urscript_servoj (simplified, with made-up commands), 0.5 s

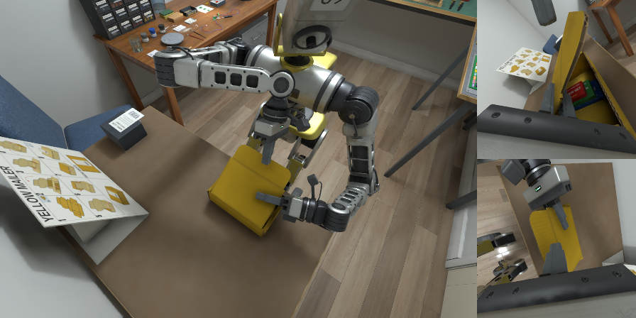R joints 108 4 -80 116 -97 92 24, 324 86 192, 43 18 -89, 90 -7 42, 0. L joints 4 30 2 120 101 -71 68, 389 119 106, 25 -95 -17, -53 1 -85, 10. Torso joints 312. Base. Camera 645 219 691, -46 -33 -83, -59 81 1
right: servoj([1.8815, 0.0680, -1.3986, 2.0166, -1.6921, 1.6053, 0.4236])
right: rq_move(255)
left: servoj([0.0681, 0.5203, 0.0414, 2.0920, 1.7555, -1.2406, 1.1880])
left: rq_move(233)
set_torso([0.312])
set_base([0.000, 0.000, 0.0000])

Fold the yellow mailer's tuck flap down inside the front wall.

right: servoj([1.8457, 0.0609, -1.4425, 2.0877, -1.7417, 1.5832, 0.4974])
right: rq_move(254)
left: servoj([0.0658, 0.5174, 0.0433, 2.0892, 1.7595, -1.2407, 1.1820])
left: rq_move(254)
set_base([0.000, 0.000, 0.0001])
